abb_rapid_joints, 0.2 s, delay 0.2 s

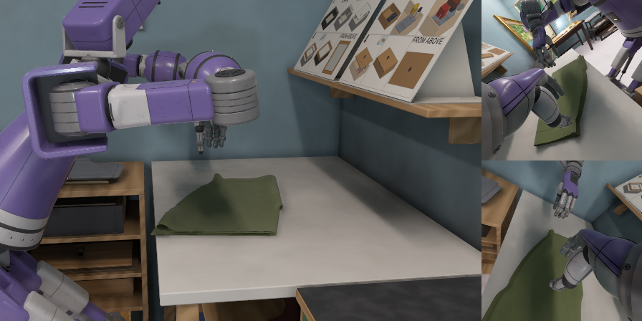R joints 128 26 -84 128 -106 66 -136, 375 81 164, 1 0 -100, 46 89 1, 63, tips 15 8 124, 21 86 125, 4 86 125, -12 86 122. L joints 9 100 18 100 147 -76 -87, 401 321 145, 0 -20 -98, 1 98 -20, 49, tips 15 -15 124, 21 -79 125, 4 -78 125, -12 -79 122. Torso joints 339. Base. Camera 166 -1392 463, 19 96 -22, 98 -20 1
T_ROB_R: MoveAbsJ [128.0,26.4,-83.6,127.9,-105.9,65.8,-135.8], vmax, fine, tool0;
T_ROB_R: g_MoveTo 62.6;
T_ROB_R: Set_thumb [15.3,8.2,124.4];
T_ROB_R: Set_index [21.0,86.0,125.4];
T_ROB_R: Set_middle [3.6,85.6,125.0];
T_ROB_R: Set_ring [-12.2,85.5,122.0];
T_ROB_L: MoveAbsJ [8.7,99.5,18.0,100.0,146.9,-75.6,-87.5], vmax, fine, tool0;
T_ROB_L: g_MoveTo 48.9;
T_ROB_L: Set_thumb [15.2,-14.7,124.3];
T_ROB_L: Set_index [21.1,-78.9,125.4];
T_ROB_L: Set_middle [3.9,-78.4,125.0];
T_ROB_L: Set_ring [-12.2,-79.2,121.7];
Set_torso [339.2];
Set_base [0.0,0.0,0.0];

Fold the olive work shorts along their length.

T_ROB_R: MoveAbsJ [126.9,26.5,-84.0,128.0,-106.7,65.6,-135.9], vmax, fine, tool0;
T_ROB_R: g_MoveTo 62.8;
T_ROB_R: Set_thumb [15.3,7.4,124.2];
T_ROB_R: Set_index [21.0,85.9,125.4];
T_ROB_R: Set_middle [3.6,85.7,125.0];
T_ROB_R: Set_ring [-12.1,85.7,122.0];
T_ROB_L: MoveAbsJ [-41.3,97.8,73.0,98.7,140.9,-79.4,-82.7], vmax, fine, tool0;
T_ROB_L: g_MoveTo 49.1;
T_ROB_L: Set_thumb [15.2,-15.1,124.4];
T_ROB_L: Set_index [21.1,-78.5,125.5];
T_ROB_L: Set_middle [3.9,-78.5,125.1];
T_ROB_L: Set_ring [-12.2,-79.1,121.7];
Set_torso [344.3];
Set_base [0.0,-0.1,0.0];
